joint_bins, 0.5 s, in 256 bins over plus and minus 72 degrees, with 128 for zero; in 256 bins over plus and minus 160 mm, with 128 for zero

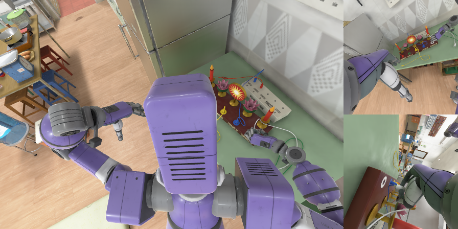R joints -18 56 26 124 124 -30 -149, 415 -286 89, 92 9 -38, -9 100 0, 1, tips 17 35 105, 18 57 108, 7 44 63, -10 42 56. L joints 127 67 -22 130 124 -111 42, 267 217 429, 0 0 -100, -82 57 0, 96, tips 15 12 123, 21 -106 124, 4 -106 125, -13 -107 122. Torso joints 395. Base. Camera 28 -32 924, 49 19 -85, 8 -98 -17

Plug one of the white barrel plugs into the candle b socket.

134 125 119 122 129 127 119 0 128 128 128 128 128 128 128 128 128 128 128 128 127 129 128 129 128 129 128 255 128 128 128 128 128 128 128 128 128 128 128 128 129 128 128 128
